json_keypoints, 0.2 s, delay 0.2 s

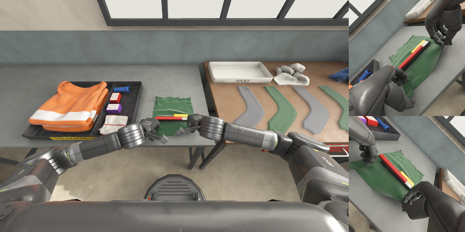R 378 -85 31, 0 0 -100, 98 21 0, 0, tips 17 44 122, 21 57 126, 4 52 124, -12 48 122, -28 50 109. L 359 101 26, 3 -1 -100, -98 20 -3, 45, tips 15 -17 125, 21 -77 125, 4 -77 125, -13 -78 122, -28 -80 109. Base. Head 0 52. Camera 90 0 562, 58 0 -82, 0 -100 0
{"right": {"points": [377.8, -85.3, 150.9, 367.9, -86.8, 30.9, 387.4, -82.6, 30.9], "thumb": [17.0, 44.0, 122.2], "index": [21.2, 57.5, 125.9], "middle": [4.0, 51.8, 124.2], "ring": [-12.4, 47.8, 121.9], "little": [-27.8, 50.1, 108.9]}, "left": {"points": [354.9, 101.7, 146.0, 326.7, 107.7, 25.0, 390.7, 94.4, 27.1], "thumb": [14.9, -16.5, 124.7], "index": [21.2, -76.8, 125.1], "middle": [3.9, -77.2, 124.9], "ring": [-12.7, -77.9, 121.6], "little": [-27.8, -79.9, 109.3]}, "base": [0.0, 0.0, 0.000], "head": [0.002, 0.908]}

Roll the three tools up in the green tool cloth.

{"right": {"points": [377.9, -85.4, 150.9, 367.9, -86.9, 30.9, 387.5, -82.7, 30.9], "thumb": [21.9, 80.6, 98.1], "index": [19.0, 29.8, 112.3], "middle": [4.7, 41.8, 118.8], "ring": [-12.4, 48.3, 122.0], "little": [-27.6, 50.7, 108.9]}, "left": {"points": [354.7, 103.2, 139.1, 326.2, 109.4, 18.1, 390.9, 95.9, 20.2], "thumb": [15.1, -16.5, 124.7], "index": [21.2, -76.8, 125.0], "middle": [3.8, -77.3, 124.9], "ring": [-12.7, -78.0, 121.6], "little": [-27.4, -79.2, 108.9]}, "base": [-0.1, 0.0, 0.000]}
